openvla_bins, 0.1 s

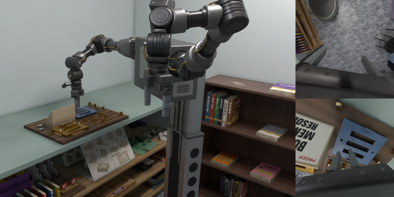R -454 51 2036, 0 96 29, 2 -29 96, 25. L 28 29 1053, -4 95 30, 47 28 -84, 110. Base. Camera 762, 4 -95 -30

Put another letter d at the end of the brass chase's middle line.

107 127 131 128 146 135 57 128 128 128 128 128 128 255 128 128 128
